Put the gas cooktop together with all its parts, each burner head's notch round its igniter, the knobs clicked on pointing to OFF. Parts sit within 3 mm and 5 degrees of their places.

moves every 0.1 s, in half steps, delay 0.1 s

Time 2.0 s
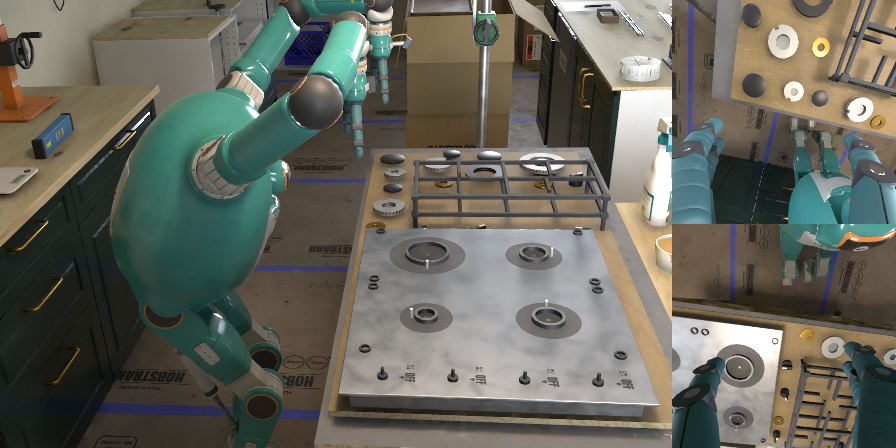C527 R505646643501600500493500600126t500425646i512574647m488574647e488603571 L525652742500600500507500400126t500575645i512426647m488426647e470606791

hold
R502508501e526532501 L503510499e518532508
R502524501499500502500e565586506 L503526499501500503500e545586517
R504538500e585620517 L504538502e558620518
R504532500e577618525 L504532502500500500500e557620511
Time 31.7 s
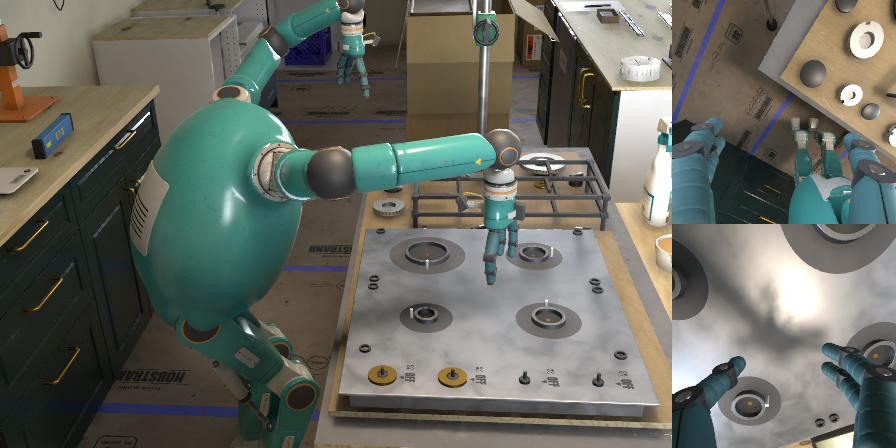C527 R571685576505600504545495589085t500448645i512550647m488550647e496630556 L508659773500600500540500408126t500575645i512426647m488426647e451634809

R508496616
R501496617
R492494617
R484494616499500502500
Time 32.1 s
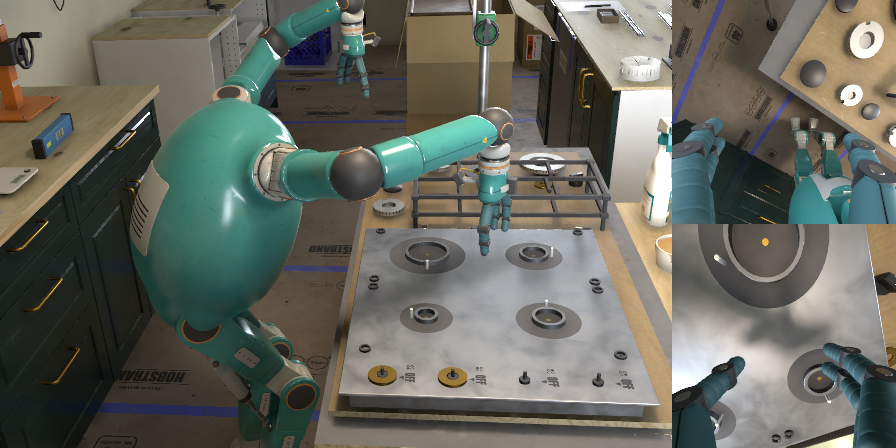C527 R571683602504600503546496589085t500448645i512550647m488550647e507633560 L508659773500600500540500408126t500575645i512426647m488426647e451634809

R477494615
R472494613
R464494611501500503500
R458496609e560512541
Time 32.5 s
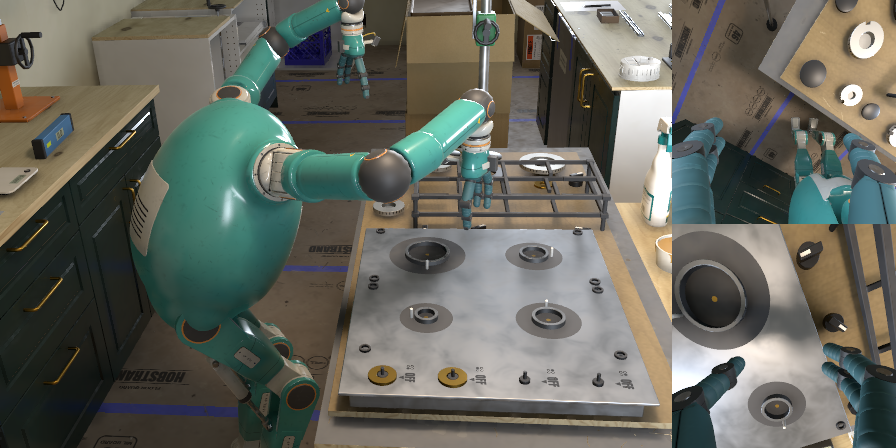C527 R565682627503600502545497589085t500448645i512550647m488550647e520637566 L508659773500600500540500408126t500575645i512426647m488426647e451634809

R453498606
R447496603499500502500
R442500601
R437500598
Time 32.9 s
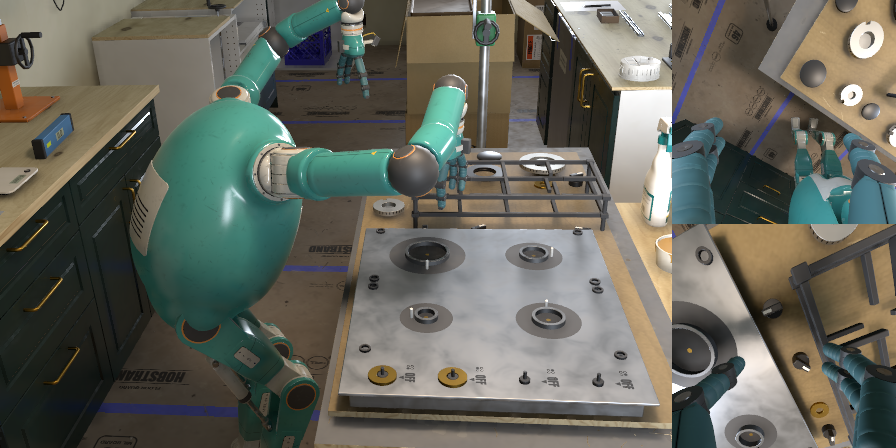C527 R553682649502600501545498589085t500448645i512550647m488550647e534639578 L508659773500600500540500408126t500575645i512426647m488426647e451633809

R433500597e554500578
R430500593499500502500e551494585
R427500590
R425502586
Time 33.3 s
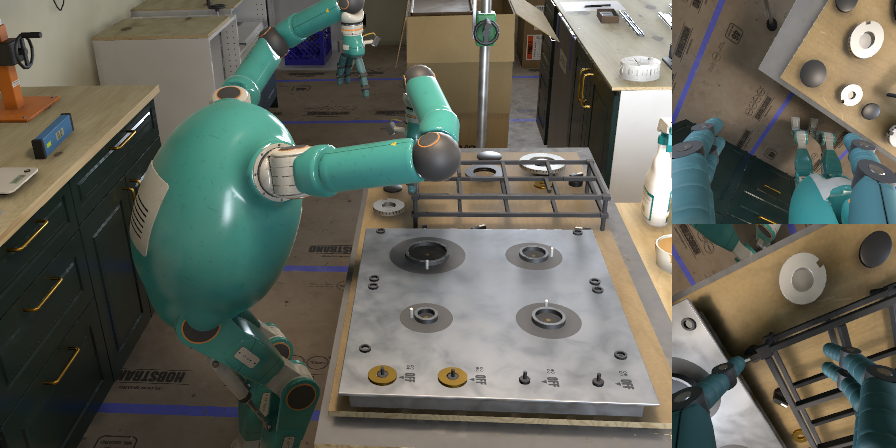C527 R538682670501600500545499589085t500448645i512550647m488550647e545639597 L508658773500600500540500408126t500575645i512426647m488426647e451633809

R428508579
R444516558
R466522535
R483514517
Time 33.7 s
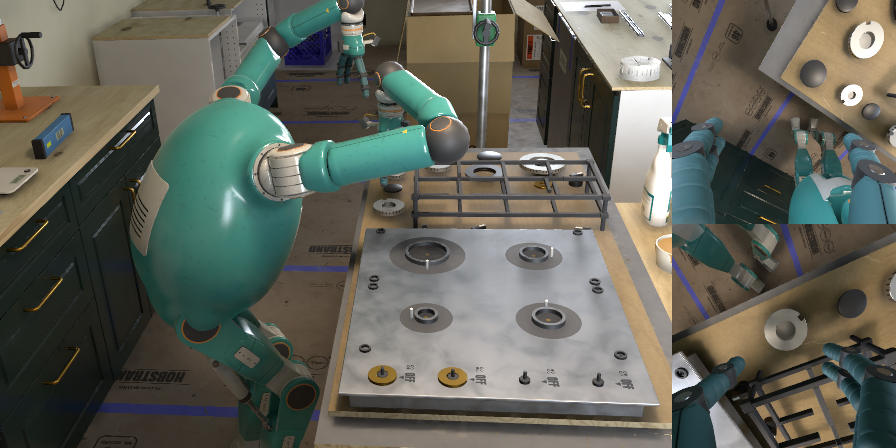C527 R526685683501600500545499589085t500448645i512550647m488550647e550639614 L508659774500600500540500408126t500575645i512426647m488426647e451634809

hold
R500500500
R501500498499500502500
hold
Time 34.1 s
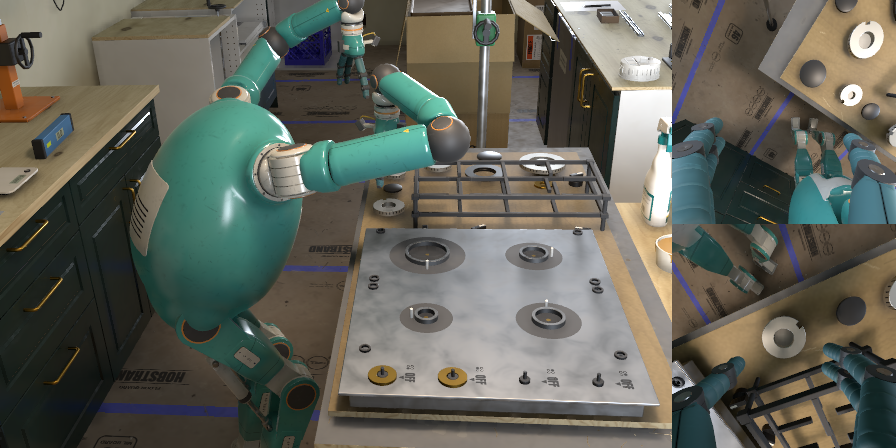C527 R525685684500600500545499589085t500448645i512550647m488550647e551640614 L508659773500600500540500408126t500575645i512426647m488426647e451634809

hold
R500516500
R499534502
R497552501501502498500
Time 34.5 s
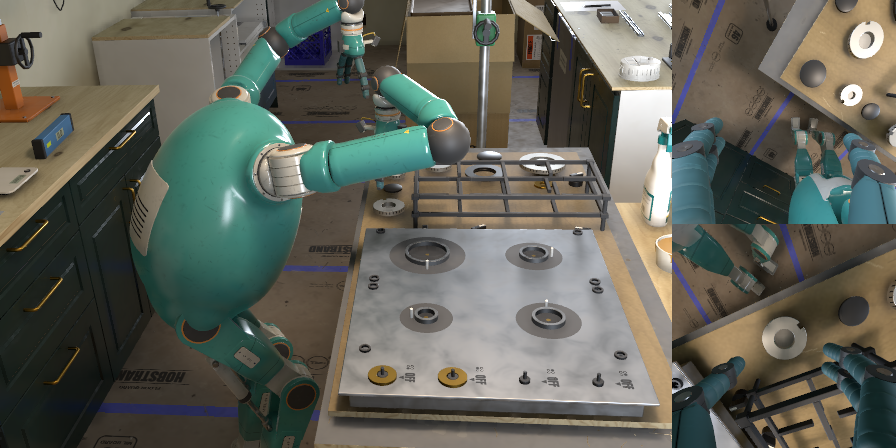C527 R525689684500600500546500589085t500448645i512550647m488550647e551641614 L508659773500600500540500408126t500575645i512426647m488426647e451634809

R497560501e504524500
R497564501e504526500
R499560502
R499548502
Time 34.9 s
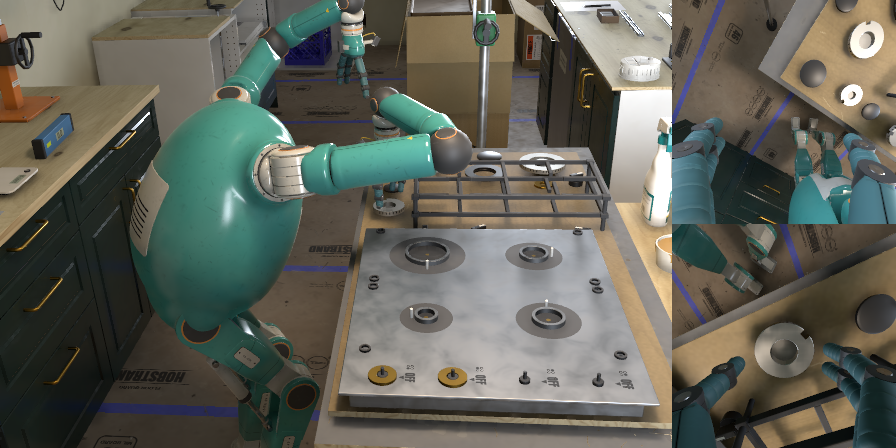C527 R525702684501600500546499589085t500448645i512550647m488550647e552647615 L508658773500600500540500408126t500575645i512426647m488426647e451634809

R498534499
R500516500
hold
R500500500
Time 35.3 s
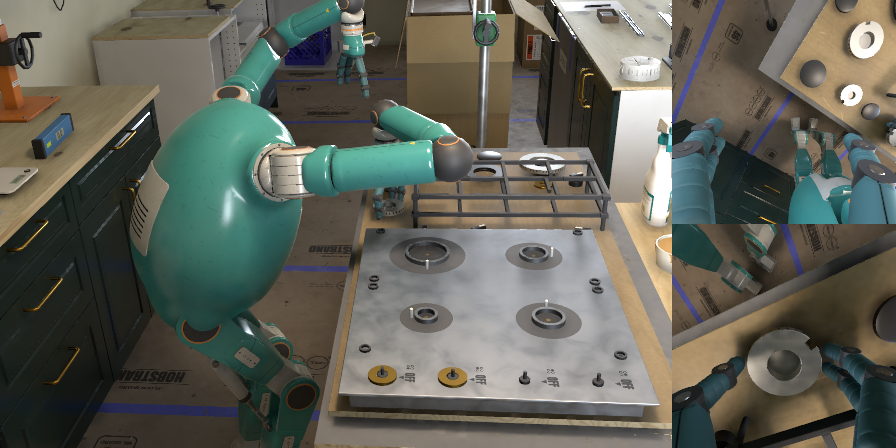C527 R525707684501600500546499589085t500448645i512550647m488550647e552650615 L508659773500600500540500408126t500575645i512426647m488426647e451634809

hold
Rt500505500i500496500m500496500
Rt500506500
Ri500495500m500496500
Ri500495500m500495500
Ri500495500
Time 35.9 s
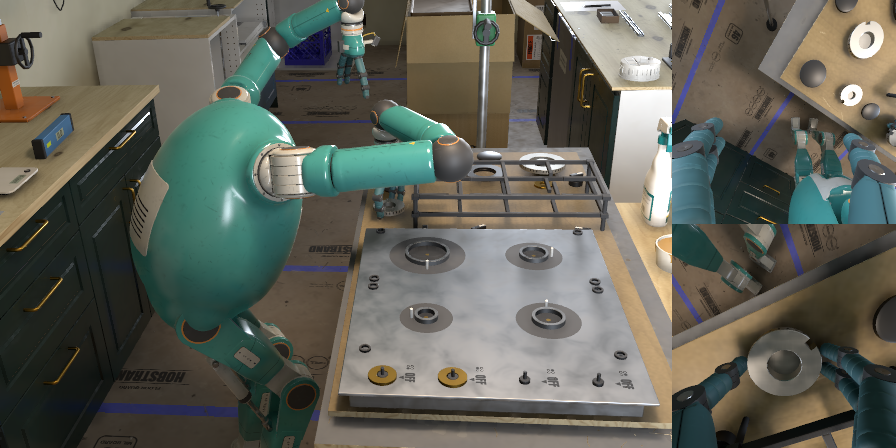C527 R525707684501600501546499589076t500454645i512546647m488546647e552650615 L508659773500600500540500408126t500575645i512426647m488426647e451634809

Rt500501500i500495500m500495500
Rt500503500i500495500m500495500
Rt500499500i500500499m500500499
Rt500508500i500495500m500495500
Rt500517499i500488499m500488499
R500498500t500524497i500483498m500483498
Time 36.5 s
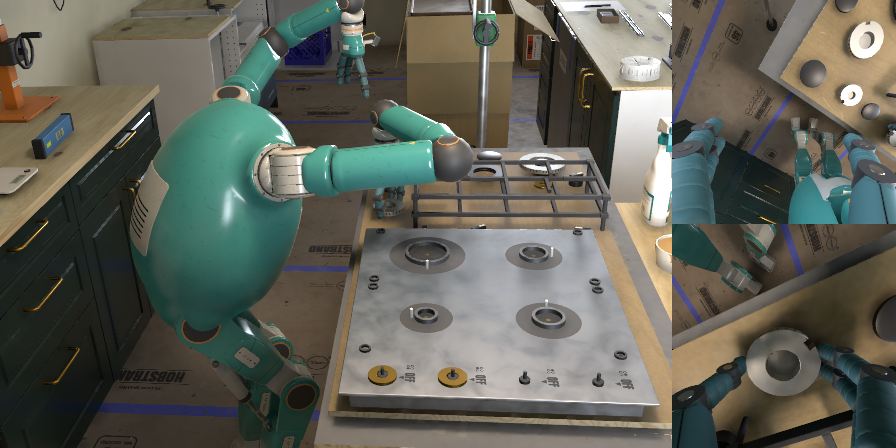C527 R525707684501600500546499589071t500455646i512542647m488542647e552650615 L508659773500600500540500408126t500575645i512426647m488426647e451634809

R500484500i500483498m500483498
R500466500t500524496i500481497m500480497
R500442500
R503422499
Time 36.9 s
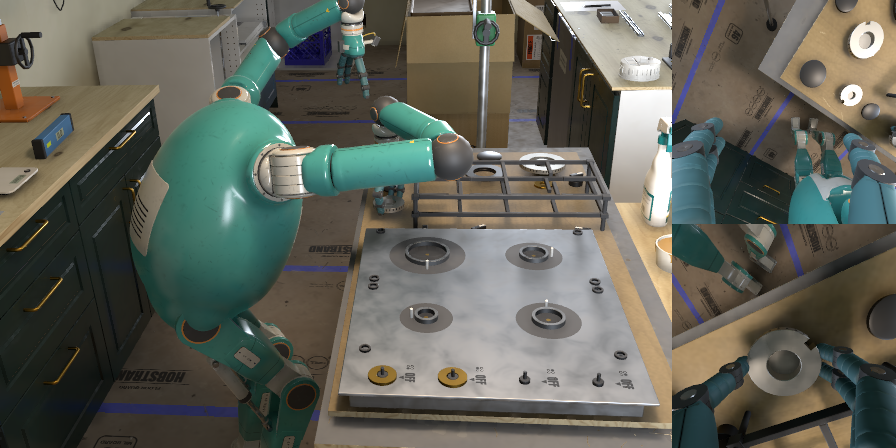C527 R525702684501600501546499589068t500456646i512541647m488542647e552646614 L508659773500600500540500408126t500575645i512426647m488426647e451634809

R505414494
R512418479500502500500
R527438451500504500500
R543462423499506502500
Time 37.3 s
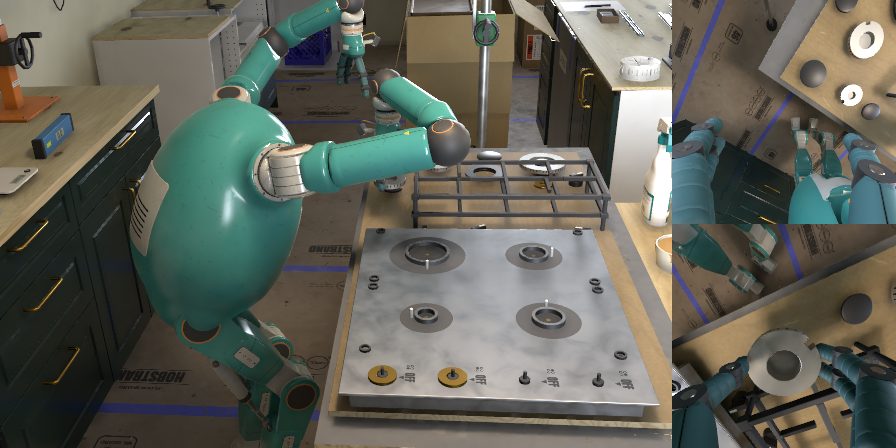C527 R527684681501600501547499588068t500456646i512541646m488542647e549639608 L508659774500600500540500408126t500575645i512426647m488426647e451634809

R550484406499506502500e456492391
R553494401500506500500
R554500399498508499500
R552500398498508499500
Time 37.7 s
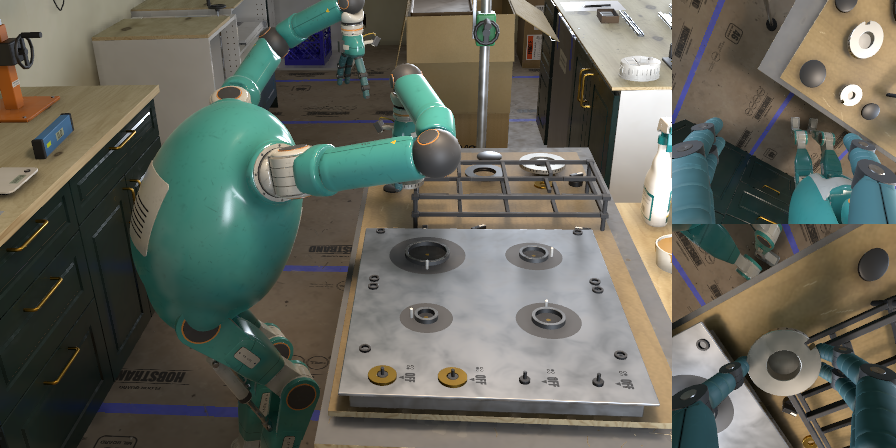C527 R538681660500600501551499586068t500456646i512541646m488542647e537638584 L508659773500600500540500408126t500575645i512426647m488426647e451634809

R552502398500506500500
R550502397500506500500
R549504399498506499500
R549506399498508499500
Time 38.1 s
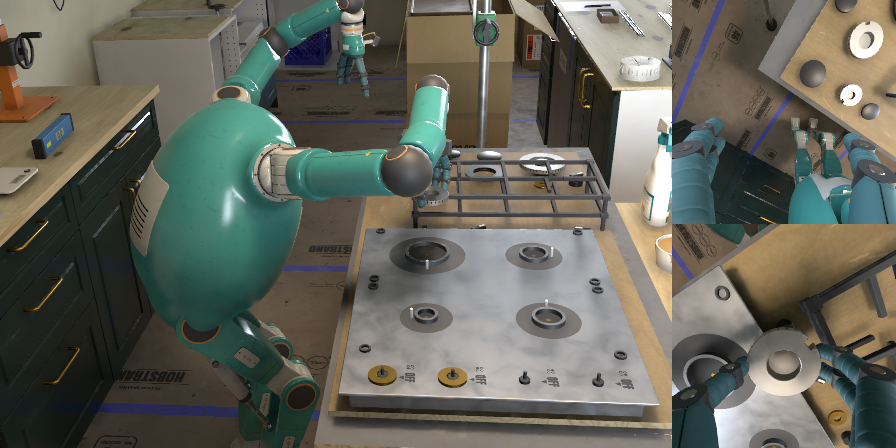C527 R549681638500600501556499583068t500456646i512541646m488542647e521636567 L508659773500600500540500408126t500575645i512426647m488426647e451634809

R548506397498508499500
R548504397498506499500
R546504396501506498500
R545504398501506498500
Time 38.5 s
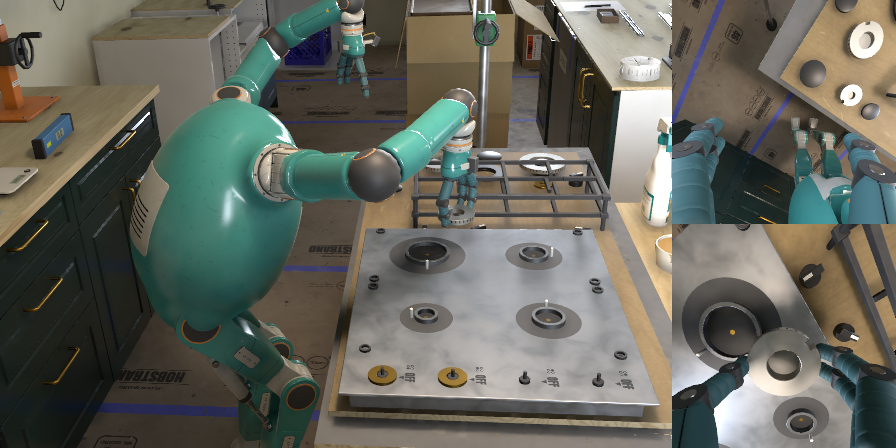C527 R560683615500600501560499580068t500456646i512541646m488542647e507633560 L508659773500600500540500408126t500575645i512426647m488426647e451634809

R544502397498508499500e473496487
R544502395498508499500e482500492
R544502395498506499500e487500494
R542506396498506499500
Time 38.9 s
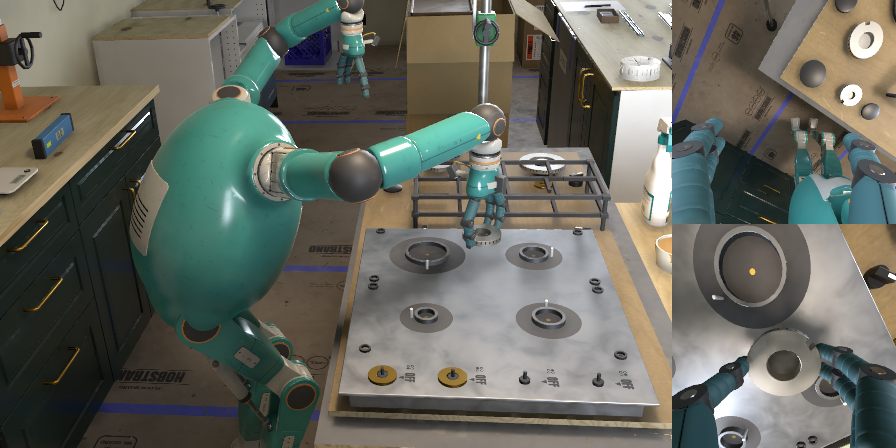C527 R569683592501600501564499576068t500456646i512541646m488542647e503632558 L508659773500600500540500408126t500575645i512426647m488426647e451634809

R542504396498506499500
R540506395498508499500
R540506395500508500500
R540508395500506500500
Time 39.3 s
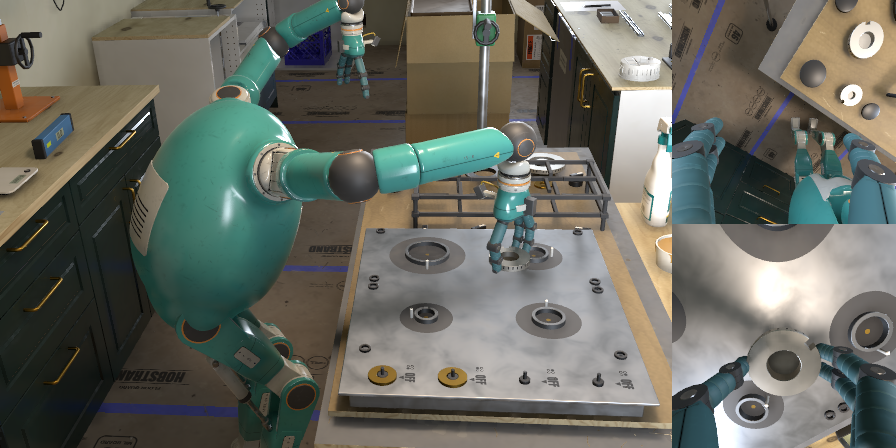C527 R578685569501600501569499573068t500456646i512541646m488542647e505633559 L508659773500600500540500408126t500575645i512426647m488426647e451633809

R537510398498506499500
R534508403498506499500
R528506425498504499500
R520506452498504499500
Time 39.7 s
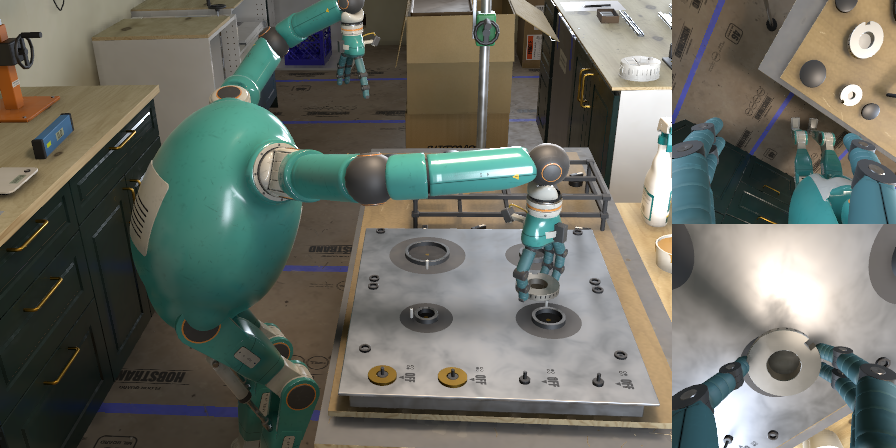C527 R586687547500600501572499570068t500456646i512541646m488542647e514637562 L508659773500600500540500408126t500575645i512426647m488426647e451633809

R510502478
hold
R500498500
hold
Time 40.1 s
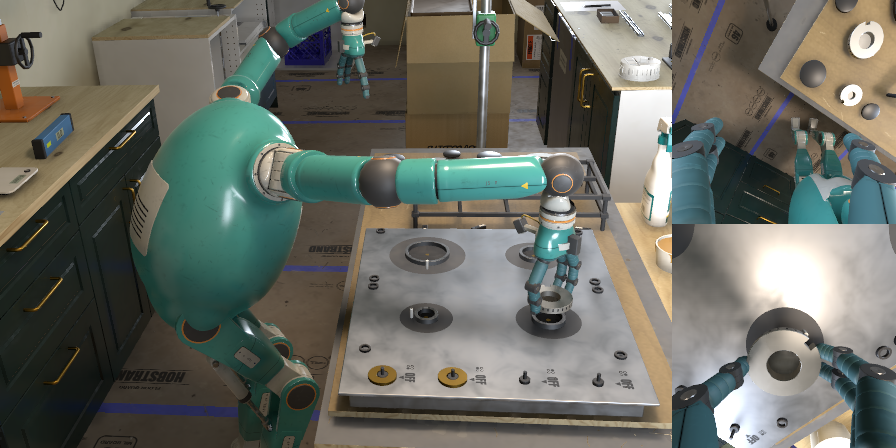C527 R588687543500600501573499569068t500456646i512541646m488542647e516638563 L508659773500600500540500408126t500575645i512426647m488426647e451633809

hold
hold
R502514501498500499500
R504528502
R501528503498498499500
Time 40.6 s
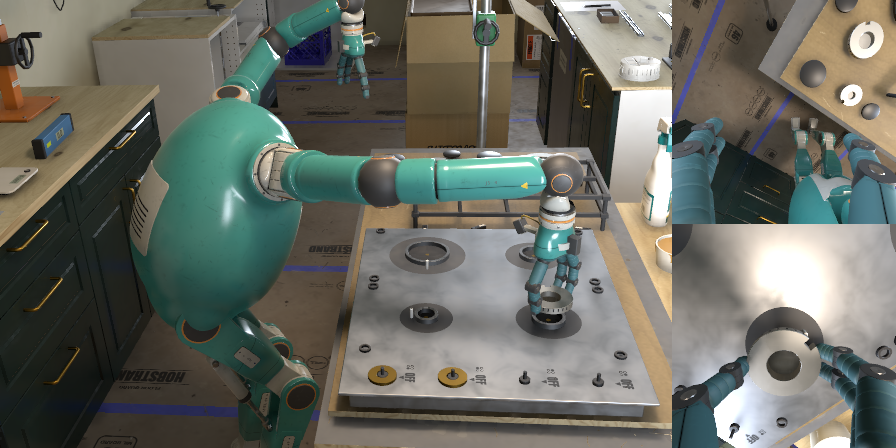C527 R588689543501600500573499569068t500456646i512541646m488542647e516638563 L508659773500600500540500408126t500575645i512426647m488426647e451633809

R499522502
R498518499500500500500
R500516500
hold
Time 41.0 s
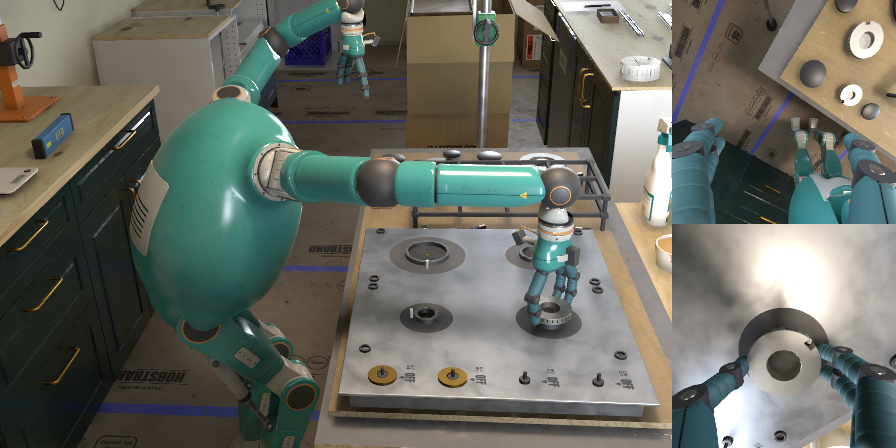C527 R588694543501600499572500569068t500456646i512541646m488542647e515638562 L508659773500600500540500408126t500575645i512426647m488426647e451633809

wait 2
Rt500518497i500486498m500485498
Rt500506500i500495500m500495500
R500498500t500499500i500501500m500501500
R500494500t500498500i500502500m500502500
R500484500t500497500i500503500m500503500
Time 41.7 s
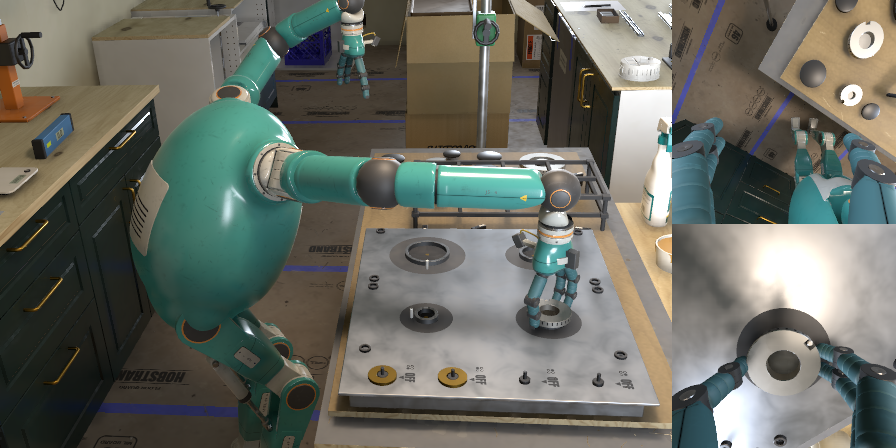C527 R588694543501600499572500569072t500454646i512543647m488543647e515638562 L508659773500600500540500408126t500575645i512426647m488426647e451633809

R500470504t500497500i500504500m500504500
R505458522500496500500t500488500i500513500m500512500
R510454544500492500500t500482500i500520500m500519500
R513460566500490500500t500476500i500525500m500524500
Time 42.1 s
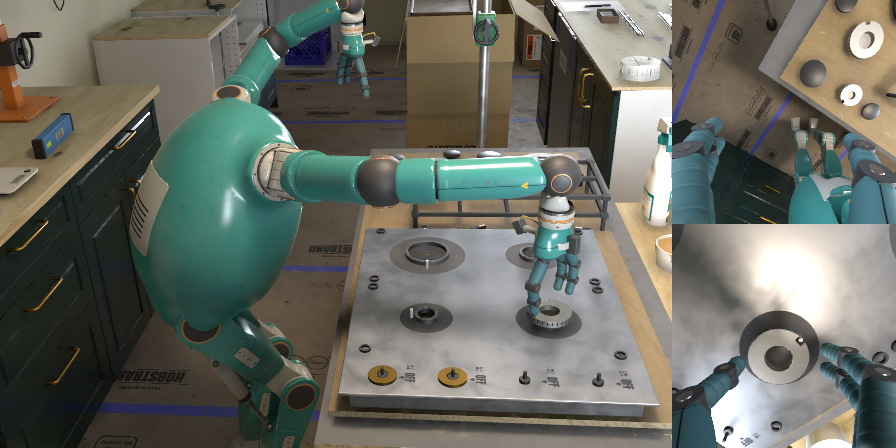C527 R589686548501600500570499571096t500442646i512555647m488555647e516638563 L508659773500600500540500408126t500575645i512426647m488426647e451633809

R514470575502488501500t500485500i500519500m500519500
R513480563502490501500t500491499m500511499
R507490541500494500500
R504496520
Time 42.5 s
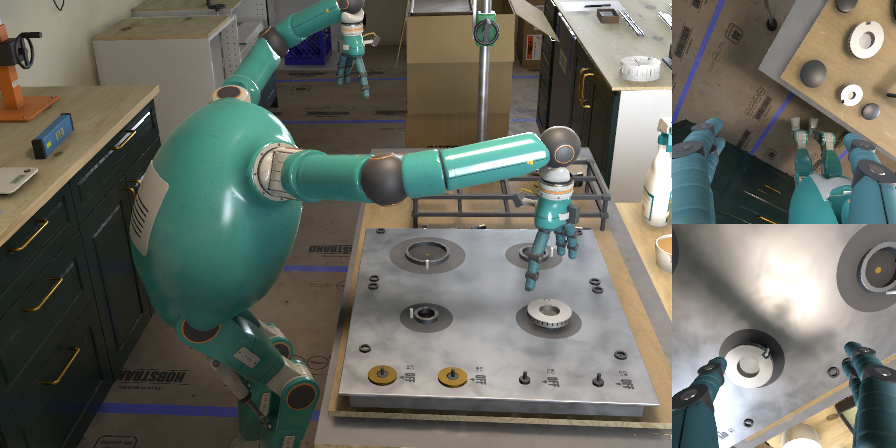C527 R591681561501600500565499576126t500426646i512574647m488574647e518637564 L508659773500600500540500408126t500575645i512426647m488426647e451633809

hold
R500500500502500501500
hold
hold
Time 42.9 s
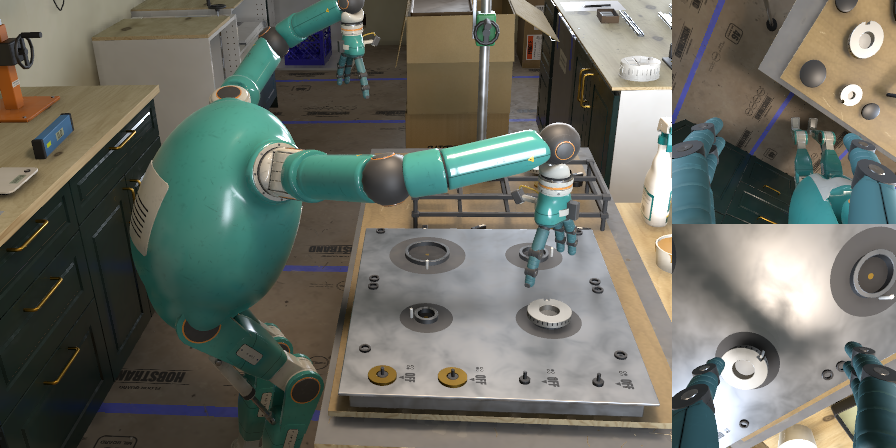C527 R592681562501600500565499576126t500425645i512574647m488574646e518638565 L508659773500600500540500408126t500575645i512426647m488426647e451633809

B500500501
B503504509
B508511524
B513518542
B517524555
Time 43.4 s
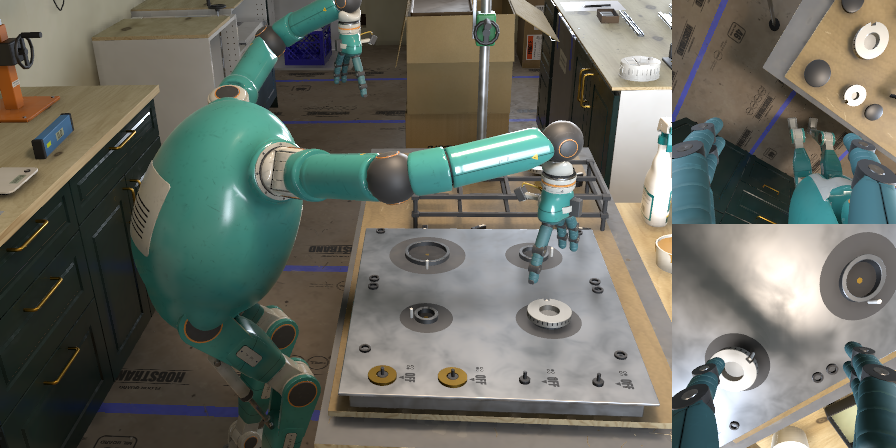C527 R598681572501600501561499579126t500425645i512574647m488574646e526638576 L503658780500600501545501411126t500575645i512426647m488426647e443633815

B519528563
B520529565
B519527562
B516523554
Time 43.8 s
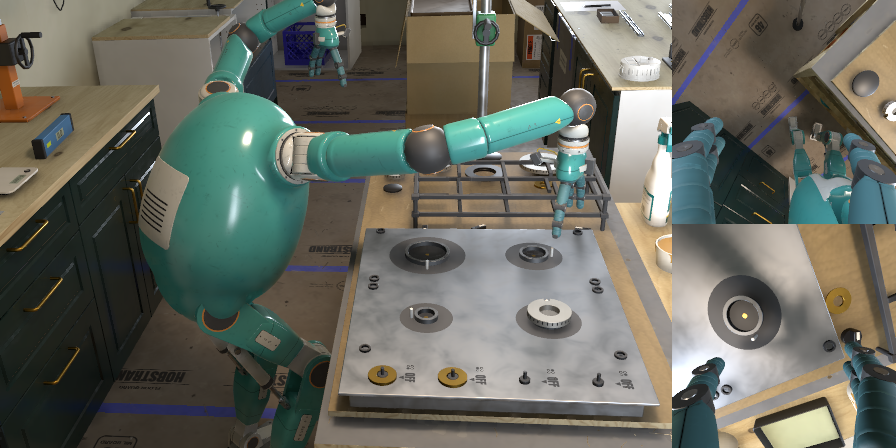C527 R616681622501600500545499589126t500425645i512574647m488574646e546638611 L484659807500600500561500421126t500575645i512426647m488426647e417633829

B513518542
B508511526
B503504511
B505502512
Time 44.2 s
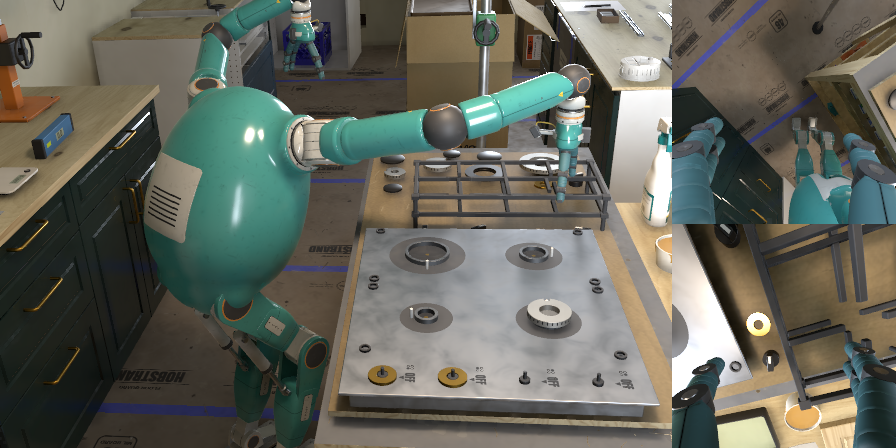C527 R622681651501600500535500594126t500425645i512574647m488574646e552638628 L470659821500600500569500428126t500575645i512426647m488426647e405633834

B513505526
B522510544
B529514558
B532516565
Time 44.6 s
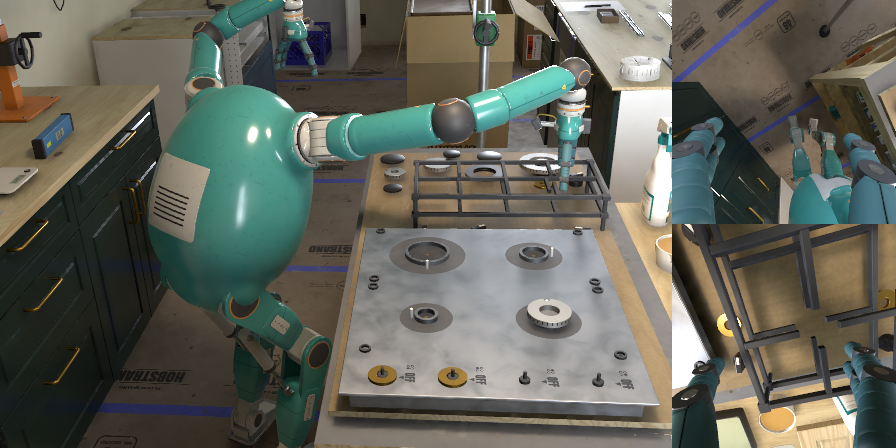C527 R629681675501600501526499597126t500425645i512574647m488574646e563638652 L462658830500600500576500435126t500575645i512426647m488426647e392633839

B532516565
B529515560
B524513551
B518509538
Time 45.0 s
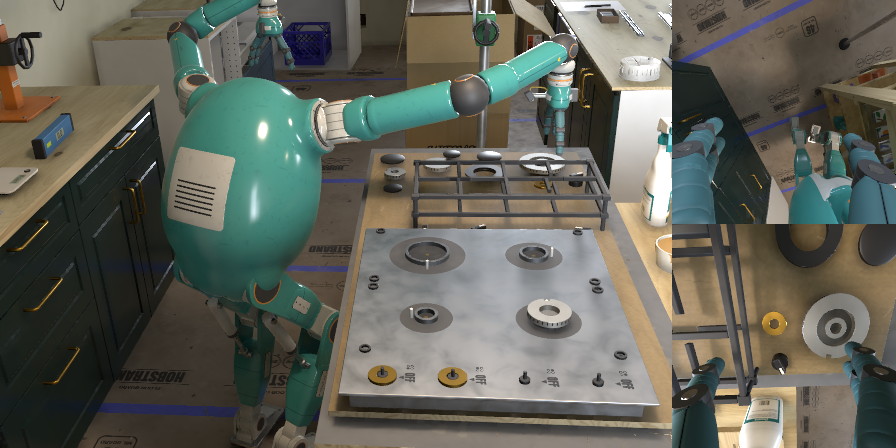C527 R634681728500600500507499600126t500425645i512574647m488574646e574638690 L441659848500600500587500450126t500575645i512426647m488426647e372633843

B510505520
hold
hold
hold
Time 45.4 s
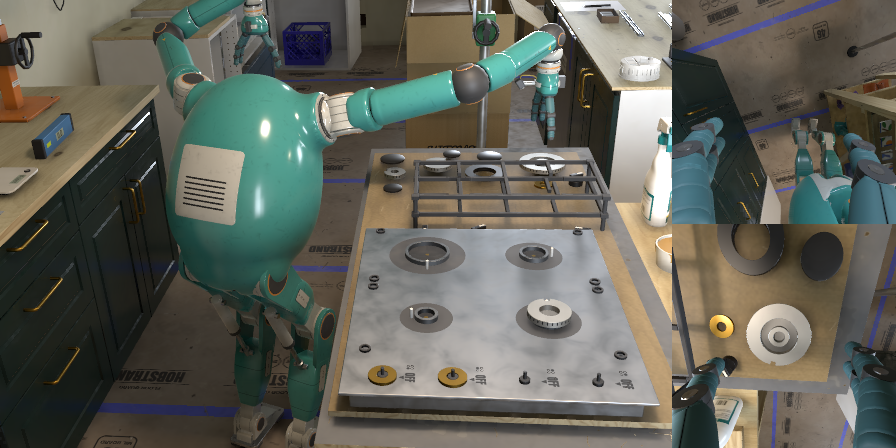C527 R634681743500600500501500600126t500425645i512574647m488574646e575638698 L434659853500600500589500455126t500575645i512426647m488426647e368633843

hold
hold
hold
hold
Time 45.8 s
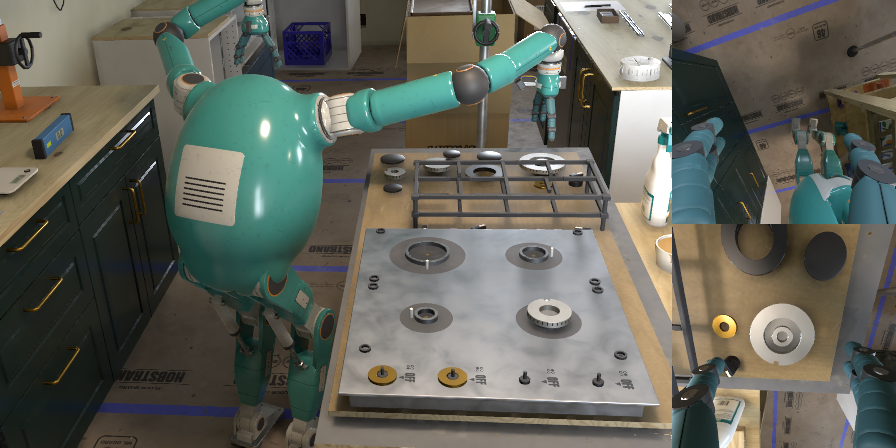C527 R634681742500600501502499600126t500425645i512574647m488574646e575638698 L434659852500600500589500455126t500575645i512426647m488426647e368633843

R499520497
R499542497
R499560497500502500500
R499570497
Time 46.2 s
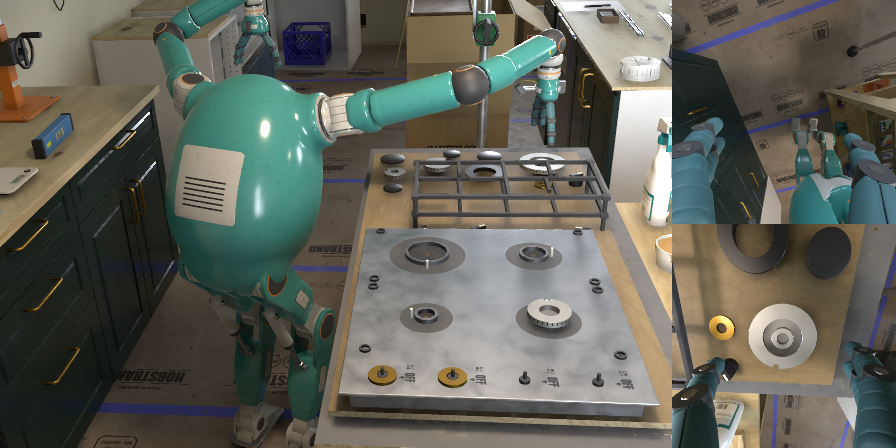C527 R633687742500600501502499600126t500425645i512574647m488574646e574638696 L434659852500600500589500455126t500575645i512426647m488426647e368633843

R499574497500502500500
R499568497
R499556497
R499540497
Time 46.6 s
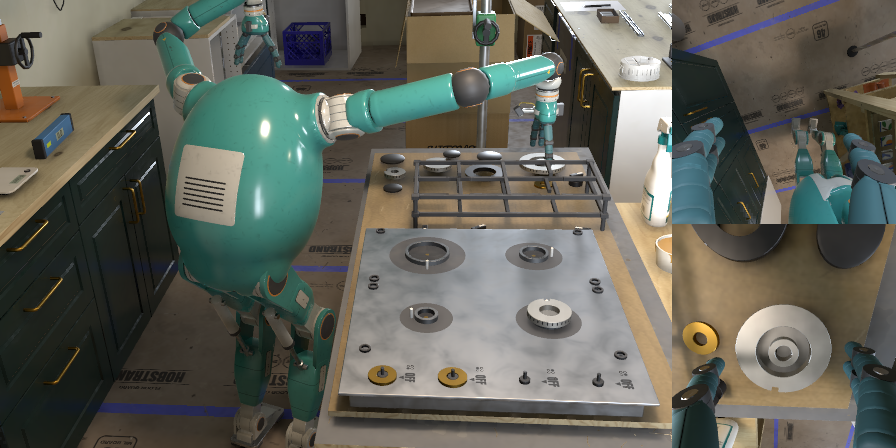C527 R633703741500600500503500600126t500425645i512574647m488574646e575639695 L434659852500600500589500455126t500575645i512426647m488426647e368633843

R500520500
hold
hold
hold
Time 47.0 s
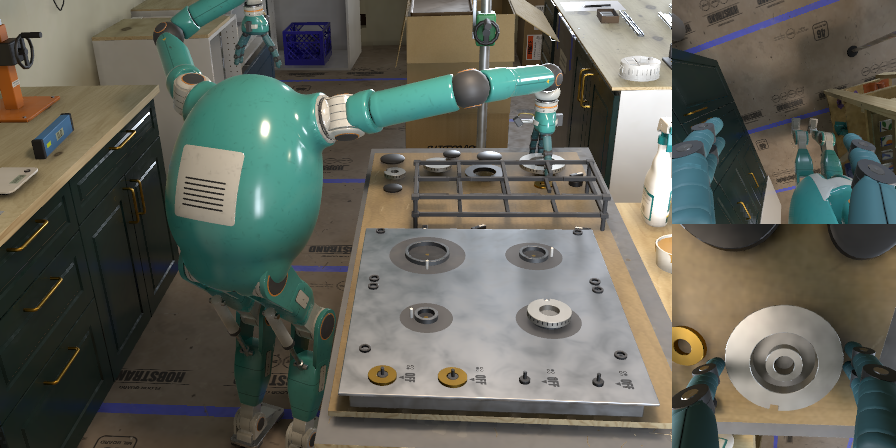C527 R633706741501600501503499600126t500425645i512574647m488574646e575639695 L434659852500600500589500455126t500575645i512426647m488426647e368633843

hold
Rt500505500i500496499m500495500
R500500500t500506500i500495499m500494500
Rt500505500m500495500
Rt500504500i500495500m500495500
Rt500503500i500494500m500495500
Rt500499500i500494500m500499500
Rt500503501i500497501m500497501
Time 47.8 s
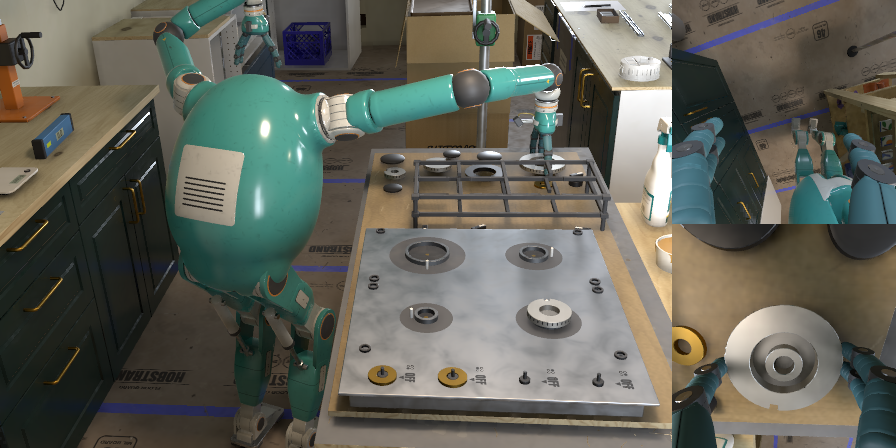C527 R633706742501600501503499600118t500431645i512565646m488566646e575639695 L434659852500600500589500455126t500575645i512426647m488426647e368633843

Rt500514504i500492503m500490503
Rt500524504i500485503m500483503
Rt500525504i500482503m500481503
R500498500t500525503i500481503m500480503
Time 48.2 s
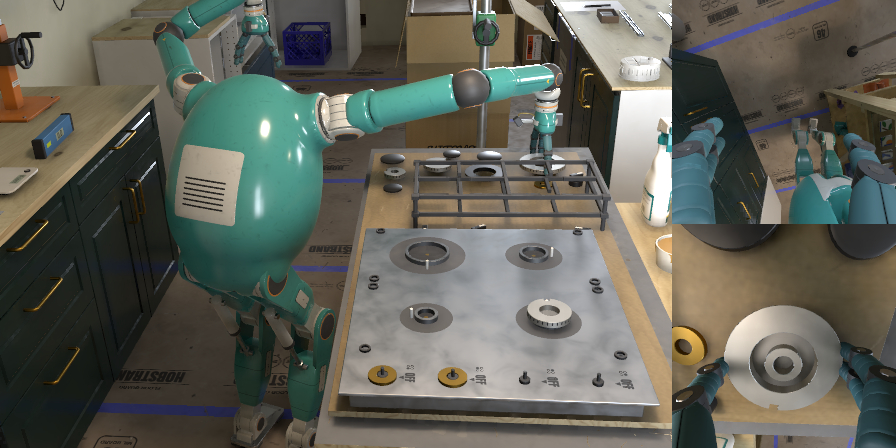C527 R633706741501600500503500600115t500434646i512565647m488566647e575639695 L434659852500600500589500455126t500575645i512426647m488426647e368633843

R495480497500502500500m500479503
R483460494500506500500
R453442487500518500500
R423432482500532500500
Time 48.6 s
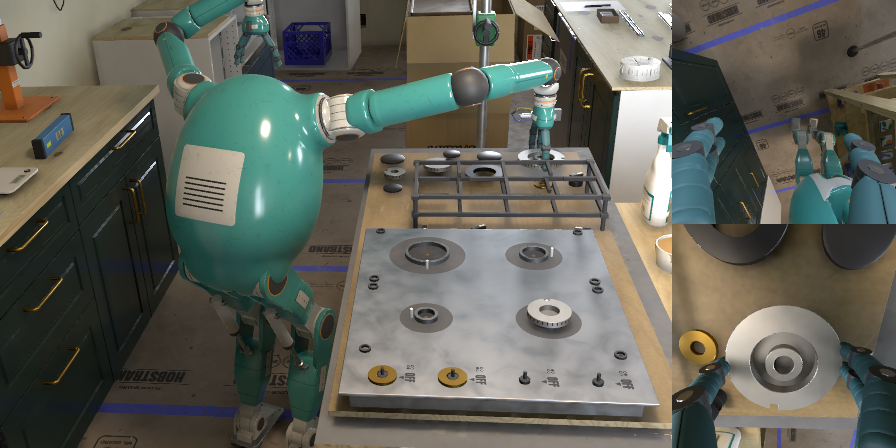C527 R629699740500600500509500600114t500434646i512565647m488566647e572636691 L434659852500600500589500455126t500575645i512426647m488426647e368633843

R406432474500538500500
R403438472500540500500e446462431
R402444474502540501500
R407450477502538501500
